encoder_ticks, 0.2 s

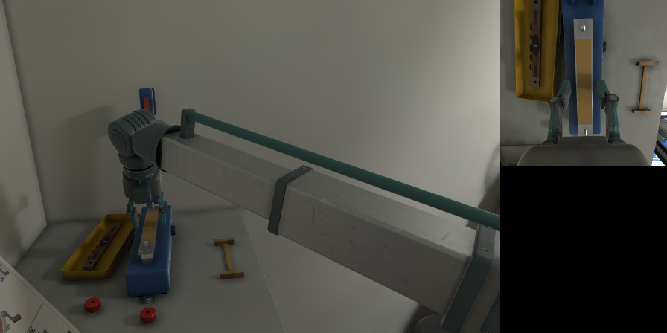R joints 45 100 202 202 -14 -85 43, 652 -685 107, 0 -35 -94, -100 -2 1, 45. Torso joints 485. Base. Camera 556 68 458, -17 -94 -30, -98 18 -1
2562,3182,202,202,1884,1084,2536,45,485,0,0,2048

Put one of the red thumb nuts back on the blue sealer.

2544,3205,206,206,1906,1033,2391,45,485,0,0,2048
